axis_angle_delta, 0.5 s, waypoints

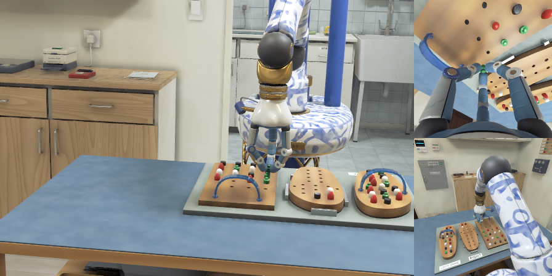R 592 -17 885, 1 0 -100, -42 91 0, 9, tips 0 -12 146, 12 6 146, -10 6 146. Base. Camera 1938 19 1269, -96 -13 -24, -14 99 3

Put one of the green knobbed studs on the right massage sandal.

position: 2.2 9.9 -0.4; rotation: 0.11 0.04 0.99 3.4; gripper: 0.0; thumb: 0.0 0.7 -0.4; index: -0.9 -0.4 -0.5; middle: 0.8 -0.4 -0.4
